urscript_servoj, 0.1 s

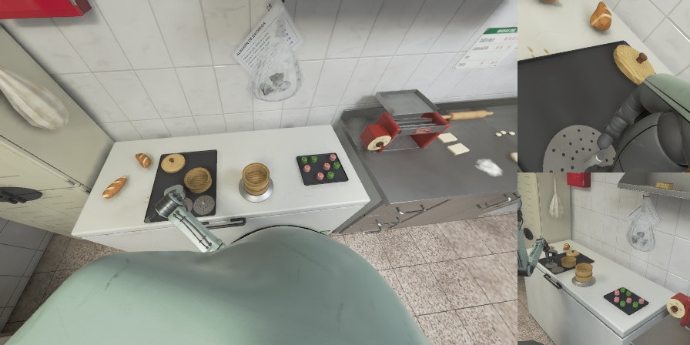R joints -77 9 99 -15 -73 24, 239 543 43, 1 2 -100, 60 80 2, 12, tips 20 34 149, 21 78 150, 8 53 90, -14 49 80. Torso joints 729. Base. Head 26 56. Camera 94 31 847, 50 25 -83, 44 -90 0
servoj([-1.3473, 0.1641, 1.7257, -0.2673, -1.2730, 0.4203])
rq_move(228)
set_thumb([0.020, 0.034, 0.149])
set_index([0.021, 0.078, 0.150])
set_middle([0.008, 0.053, 0.090])
set_ring([-0.014, 0.049, 0.080])
set_torso([0.729])
set_base([0.000, 0.000, 0.0000])
set_head([0.4543, 0.9748])

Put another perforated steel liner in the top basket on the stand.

servoj([-1.3472, 0.1636, 1.7268, -0.2673, -1.2732, 0.4201])
rq_move(247)
set_thumb([0.020, 0.041, 0.149])
set_index([0.021, 0.074, 0.151])
set_base([0.000, 0.000, -0.0001])
